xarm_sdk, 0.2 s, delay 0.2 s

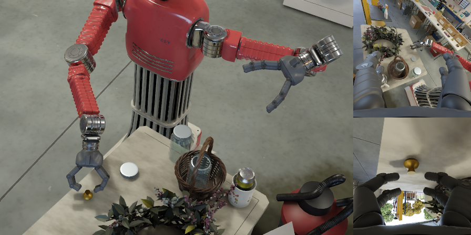R 744 166 803, 56 33 -76, -51 86 0, 47, tips 18 -31 131, 18 31 130, -18 31 131, -18 -31 130. L 357 548 1234, 68 -55 -48, -41 -83 37, 126, tips 18 74 147, 18 -74 147, -18 -74 147, -18 74 147. Camera 1495 862 2237, -62 -32 -71, -54 84 9
right.set_servo_cartesian([743.6, 166.0, 803.4, 179.9, 40.8, -149.3])
right.set_gripper_position(314)
right.move_thumb(18.4, -31.2, 130.5)
right.move_index(18.4, 31.4, 130.5)
right.move_middle(-18.4, 31.3, 130.5)
right.move_ring(-18.4, -31.4, 130.5)
left.set_servo_cartesian([357.3, 547.5, 1233.9, 142.7, -52.8, 4.8])
left.set_gripper_position(850)
left.move_thumb(18.4, 74.0, 146.6)
left.move_index(18.4, -74.1, 146.5)
left.move_middle(-18.4, -74.1, 146.5)
left.move_ring(-18.4, 74.1, 146.5)

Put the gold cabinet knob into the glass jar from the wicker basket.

right.set_servo_cartesian([747.3, 168.8, 794.9, 180.0, 40.9, -149.3])
right.set_gripper_position(317)
right.move_thumb(18.4, -31.3, 130.4)
right.move_index(18.4, 31.2, 130.6)
right.move_middle(-18.4, 31.5, 130.2)
right.move_ring(-18.4, -31.2, 130.6)
